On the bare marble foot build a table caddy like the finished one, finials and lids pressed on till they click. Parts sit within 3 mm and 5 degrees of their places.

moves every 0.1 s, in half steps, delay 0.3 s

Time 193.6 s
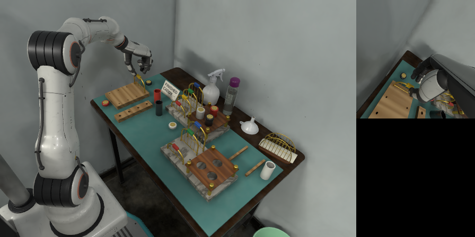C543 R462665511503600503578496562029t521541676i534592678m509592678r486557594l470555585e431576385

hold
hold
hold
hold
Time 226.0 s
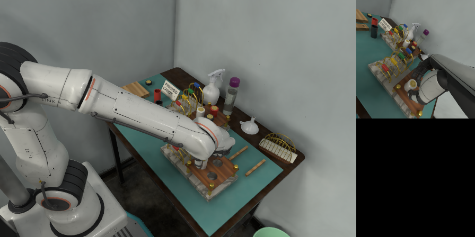C543 R534668380500600504552496585045t521533677i534599678m509599678r486556590l470555581e427564341

R452474571500488500500r499501502
R446482582500486500500
R444486588500486500500
R447490588502486501500
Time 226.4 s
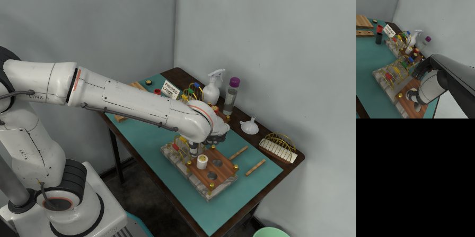C543 R527661391501600503546497588049t521531677i534602678m509602678r486556593l470555585e420565339

R448494589502486501500
R450498590502486501500
R451500591503486500500
R453502590503486500500
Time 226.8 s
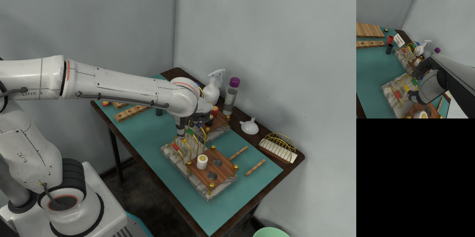C543 R515659410501600502537498593050t521531677i534602678m509602678r486557593l470555585e417565336

R453502593503486500500
R457504594503486500500
R458506592503488502500
R460506593503488502500
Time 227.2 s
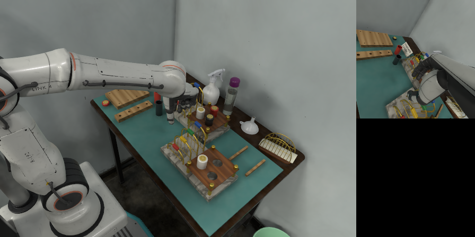C543 R505659430501600501527498596050t521531677i534602678m509602678r486557593l470555585e422564336

R460508596503486500500
R463510593503488500500
R463510596503488500500
R465510597504488501500
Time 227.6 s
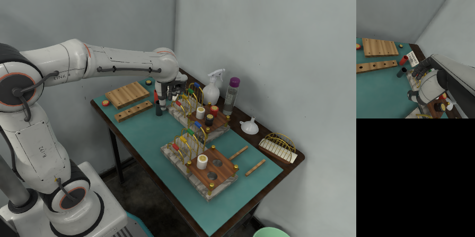C543 R496660450501600501517499599050t521531677i534602678m509602678r486557593l470555585e430564343

R466512598504488501500
R468514597503488500500
R469516595503488500500
R472516595503488500500
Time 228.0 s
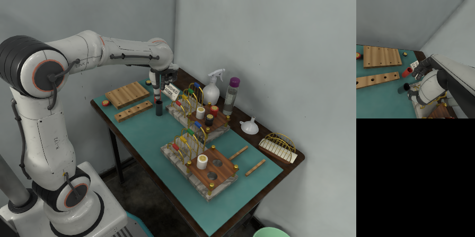C543 R488663471501600501508499600050t521531677i534602678m509602678r486557593l470555585e438566355

R472518595503488500500
R474520594504488501500
R474524594504490501500
R477526594503490500500
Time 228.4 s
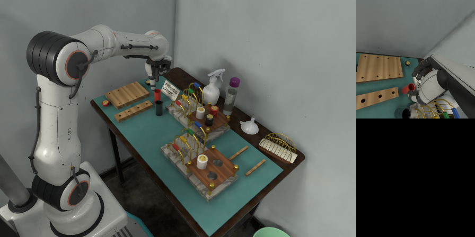C543 R481666492501600500499500600050t521531677i534602678m509602678r486557593l470555585e443571371

R477530594503490500500
R481536586503490500500
R483540580504492501500
R488544561504494501500
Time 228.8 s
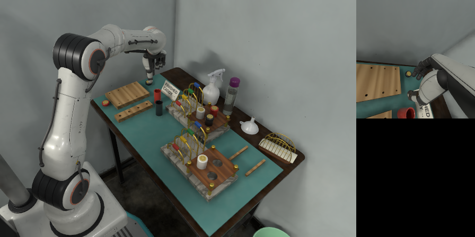C543 R476672513501600500490500600050t521531677i534602678m509602678r486557593l470555585e447580388

R493548538504496501500
R498542519
R502532507
R503516500503500500500
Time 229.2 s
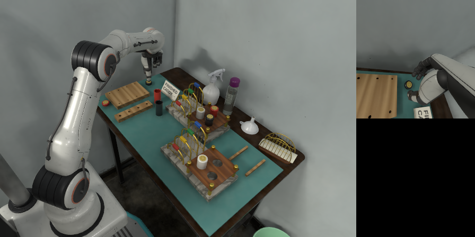C543 R472682527501600500485500599050t521531677i534602678m509602678r486557593l470555585e449591401

R502506497
hold
hold
hold
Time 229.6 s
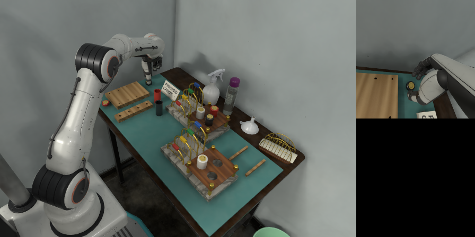C543 R472686528501600501485499599050t521531677i534602678m509602678r486557593l470555585e450592402

hold
hold
R501496496
hold
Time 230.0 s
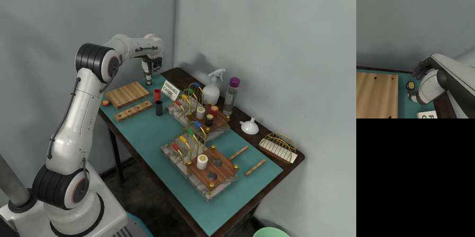C543 R472687528501600501485499599050t521531677i534602678m509602678r486557593l470555585e450592402

hold
R500498497
hold
hold
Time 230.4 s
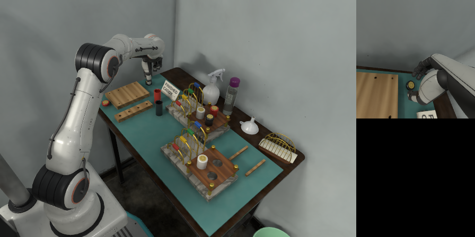C543 R473686528501600501485499599050t521531677i534602678m509602678r486557593l470555585e450592402

hold
hold
hold
R502504497t501502500
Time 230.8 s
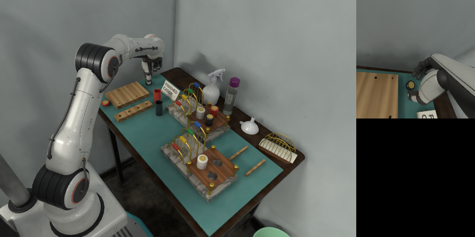C543 R472687528501600501485499599050t521531677i534602678m509602678r486557593l470555585e450592402

R504514498501500498500t501507499i500498500m500497499r500501499l500500499
R504524498t500501500m500498500r500500501l500501500
R501526498t500504500m500498500r500501500
R501516498t500497500r500500501l500500501
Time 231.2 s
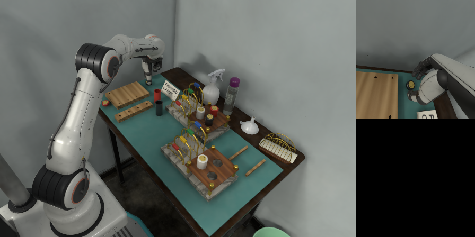C543 R473688528501600502485499599046t521534677i534602678m509601678r486557593l470555584e450592402

Rt500498500
hold
Rt500503500i500498500m500498500l501500500
R500498497t500505500i500496500m500496500
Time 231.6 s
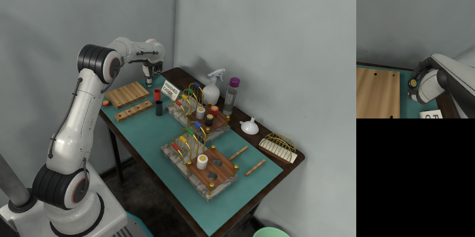C543 R473692528501600502485499599045t521534676i534600678m509600678r486557594l469556585e450594403

Ri500496500m500496500
Rt500504500i500496500m500496500
R500498497t500503500i500496500m500496500
Rt500503500i500496500m500496500
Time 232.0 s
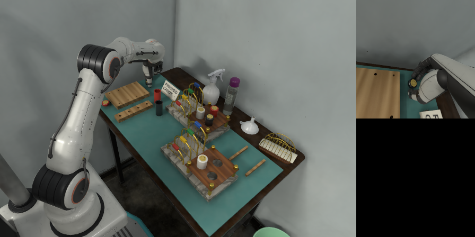C543 R473692528501600502485498599037t522538676i534597678m509596678r486557594l470556585e450594403

Rt500504500i500501500m500496500
Rt500499500i500501500m500496500
Rt500501500i500499500m499500500
Rt500507498i500495499m500498499r500500498l500500498
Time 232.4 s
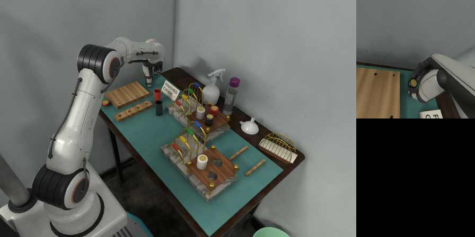C543 R473692528501600502485498599031t522540677i534594678m509591678r486557594l470556585e450594403

Rt501513497i499493499m500496498r500500496l501500496
Rt501511498i499495499r500500496
Rt501511497i499494498m500495498r500500496l501501496
Rr500500496l501501496
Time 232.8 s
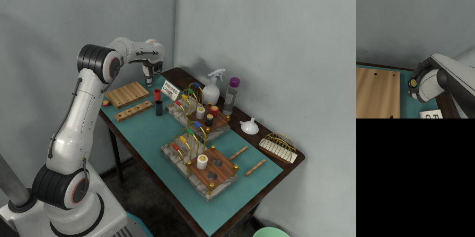C543 R473692528501600502485498599029t521541676i534594678m509591678r486557592l470556583e450594403

Rr500501496
Ri499494499r500501496l500501497
Rr500501496l500501497
hold
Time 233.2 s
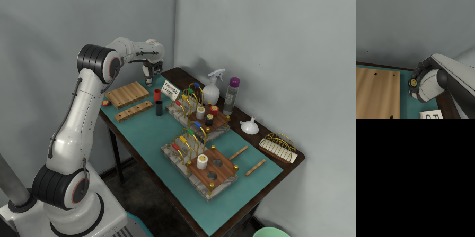C543 R473692528501600502485498599029t521542676i534593678m509590677r486557587l470557578e450594403

Rr500501497l500501497
hold
Rt501511497i499493498r499502498l500501498
Rt501512497r499502498
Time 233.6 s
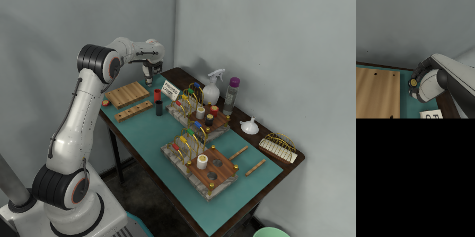C543 R473692528501600502485498599029t521542676i534594678m509590677r486558582l470558575e450594403

Rm500495498
Rr500502499
hold
R500494497
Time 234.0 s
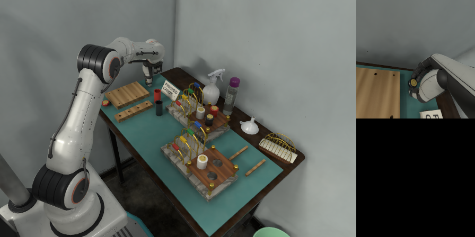C543 R473692528501600502485498599028t521542676i534593678m509590677r486560580l469559573e450594403

R500482497
R501466493
R504448478502502501500t502513497i499493498m499494498
R512436459i499492498
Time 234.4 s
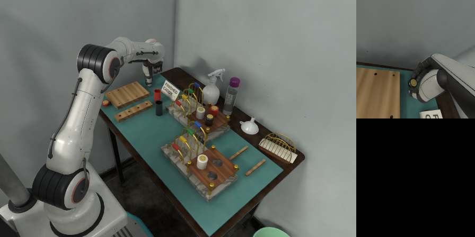C543 R473691528501600502485499599028t521542676i534593678m509590677r486561580l469559573e450593403

R519434436500504500500t502514497
R523440419500506500500t502516496i499491498m500494498
R524448407499508502500
R526456401499508502500
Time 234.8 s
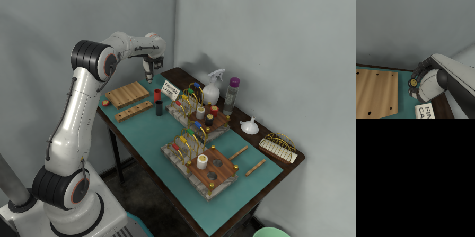C543 R476679520501600503487497599028t522542676i534593678m508590677r486561580l469559573e449585394

R529464398497508500500
R529470398497508500500
R530474397497508500500
R529480395496508502500
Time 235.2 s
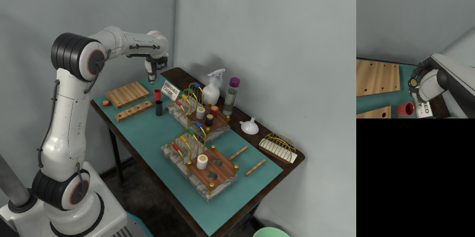C543 R481670500501600504493496600028t522542676i534593678m509590677r486561580l469559573e446574377

R529488398496508502500
R527498404497506500500
R521514425497504500500
R515526445497504500500
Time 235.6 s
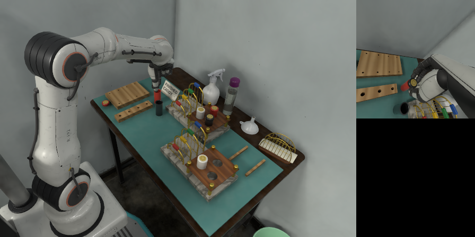C543 R488666478501600504500496600028t522542676i534593678m509590677r486561580l469559573e441567361

R507530472
R503524490
R500514497
hold
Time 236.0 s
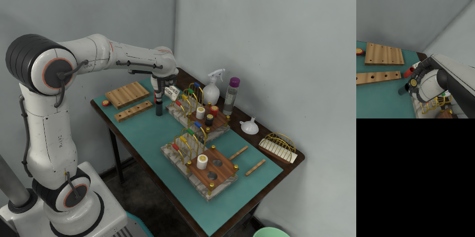C543 R491671466501600504502496600028t522542676i534593678m509590677r486561580l469559573e439566355

hold
hold
hold
hold
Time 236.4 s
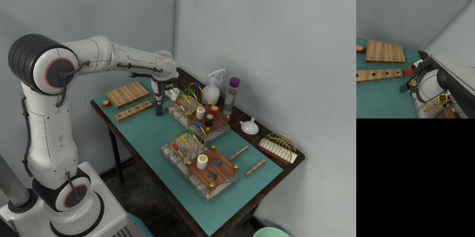C543 R491672466501600503502497600028t522542676i534593678m509590677r486561580l469559573e439566356

hold
R501502498
R501504498499500502500
R501504498
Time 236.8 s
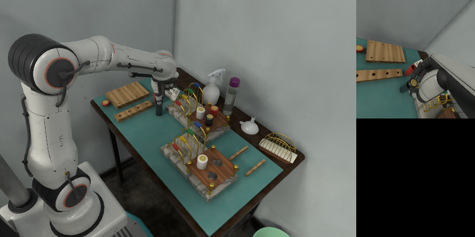C543 R491672466501600503502497600028t522542676i534593678m509590677r486561580l469559573e439566356

R501502498
R500502497
R500504497
R500506497
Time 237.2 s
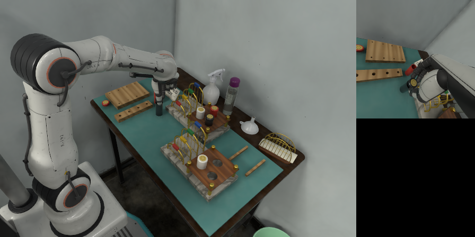C543 R491673466500600502502498600028t522542676i534593678m509590677r486561580l469559573e440566357

R500506497
hold
R498500499
hold
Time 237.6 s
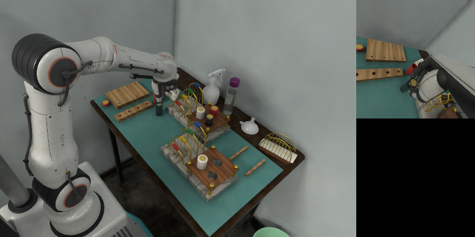C543 R491675466500600502502498600028t522542676i534593678m509590677r486561580l469559573e440566357

hold
R500502497t502519495i498489497m500492497
R500508497t503529490i497484495m500487495
R500514497t503530490i497483495
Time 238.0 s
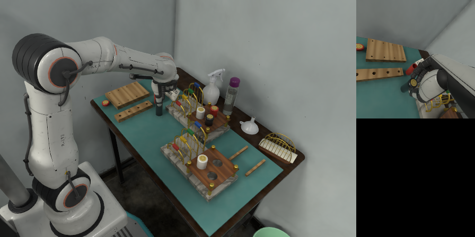C543 R491675466500600502502498600028t522542676i534593678m509590677r486561580l469559573e440566357

R498520496t503531490i497482495m499486495
R498526493
R498530493
R497530495t503532489i498484495
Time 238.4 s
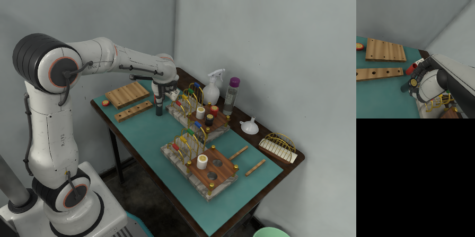C543 R491676466500600503502497600026t521543676i533593678m509589677r486561580l469559573e441566357

R497528495
R498520496
R498510496
R500500497
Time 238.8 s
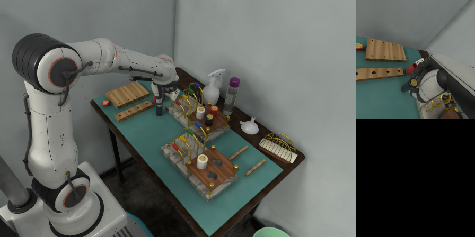C543 R491676466500600503503497600026t521543676i534593677m508589677r486561580l469559573e441566357

R501490498
R500482500
R500476500
hold
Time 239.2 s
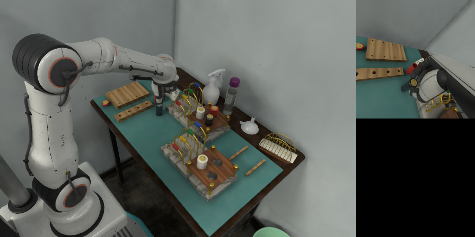C543 R491675466500600502502498600026t521543676i534593678m508589677r486561580l469559573e441567357

R500494497
R500498497
hold
hold
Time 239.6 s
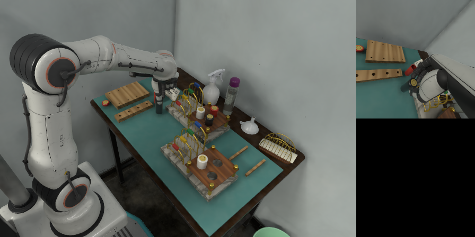C543 R491672466500600502502498600026t521543676i534593678m508589677r486561580l469559573e440566356

hold
hold
hold
hold
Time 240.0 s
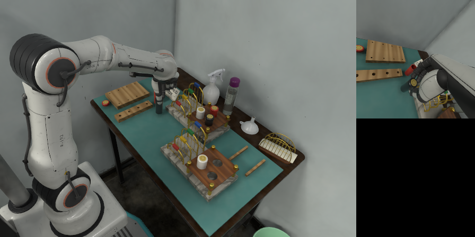C543 R491672466500600502502498600026t521543676i534593678m508589677r486561580l469559573e440566356

hold
R498498499
hold
hold
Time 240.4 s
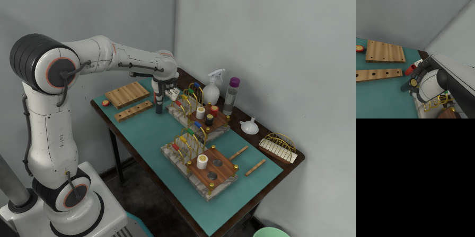C543 R491672466500600502502498600026t521543676i534593678m508589677r486561580l469559573e440566356

hold
R500484497t503526492i498486497m500488495
R502466494t503522493i498488497m500490496
R508446483500504500500t502520494i499489497m500492496
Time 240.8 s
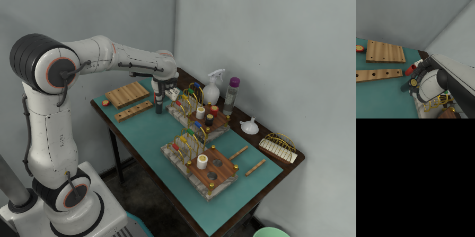C543 R491672466500600502502498600026t521543676i534593678m508589677r486561580l469559573e440566356

R515432471500506500500t502518495i499490497m500493497
R525424451500510500500t501516496i499491498
R533426435500512500500t501515496m500493498
R540436422500514500500t501515496i498492498m500494498
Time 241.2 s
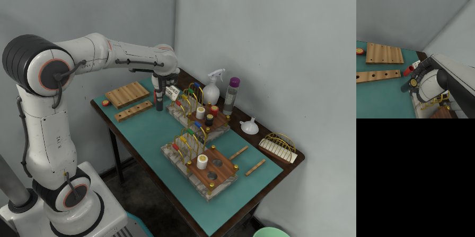C543 R492662463500600502505498600027t521543676i534593678m509589677r486561580l469559573e437565351

R545446416499516502500t501514496
R546456412497518500500
R545464411497518500500
R546468409497518500500t501513497i499493498
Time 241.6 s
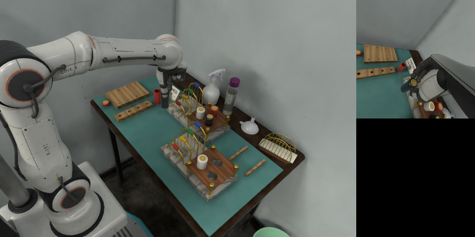C543 R501649448500600504515496599028t521542676i534594678m509589677r486561580l469559573e429564341

R550472407497518500500
R551478405497518500500
R548482406497518500500
R548486406497520500500
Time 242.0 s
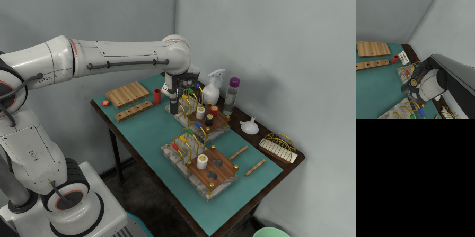C543 R510642429500600504529496596028t521542676i534593678m509589677r486561580l469559573e421565336

R551490403496520499500
R550496404496518499500
R550500404498518499500
R551504405498520499500
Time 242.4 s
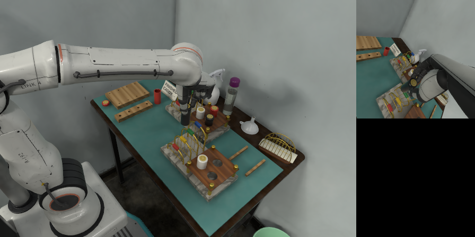C543 R521639409501600503542497591028t521542676i534593678m509589677r486561580l469559573e417565336

R551510405497520500500
R550518407497518500500
R547528410496518499500
R543540416496518499500
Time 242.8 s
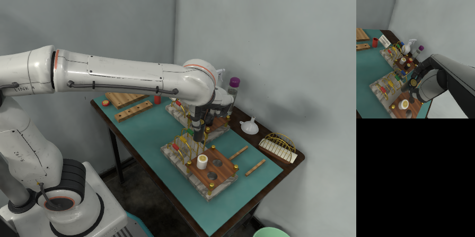C543 R532639388501600504554496584028t521542676i534593678m509589677r486561580l469559573e417565339

R534550430498514499500
R523554454498510499500
R511554476
R505544491
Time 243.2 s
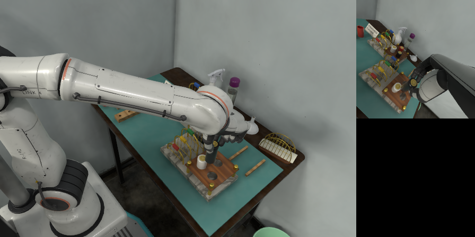C543 R541647371501600503564497577028t521542676i534593678m509589677r486561580l469559573e422564341

R500528497
R498512499
hold
R500500500
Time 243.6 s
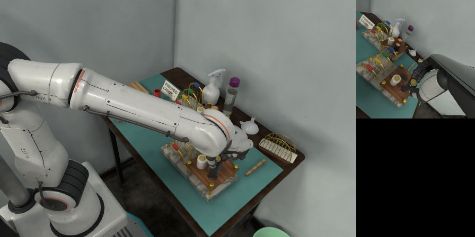C543 R542657368501600502566497575028t521542676i534593678m509589677r486561580l469559573e425564341

hold
hold
hold
hold
